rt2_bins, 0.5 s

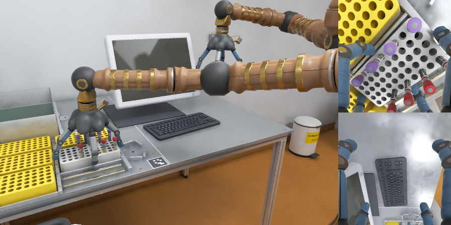R 543 -388 253, 0 0 -100, 0 100 0, 195, tips 0 -110 179, 109 0 179, 0 109 179, -109 0 179. L 926 156 42, 13 -12 -98, -71 -70 -1, 195, tips 0 111 177, 66 -2 178, 0 -121 172, -64 -2 178. Camera 397 835 504, 29 -89 -36, -95 -31 0

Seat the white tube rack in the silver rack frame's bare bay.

0 128 128 128 128 128 128 0 128 128 128 128 128 128 128 128 128 128 128 128 123 127 188 128 128 128 0 128 137 123 164 129 126 128 115 120 87 129 126
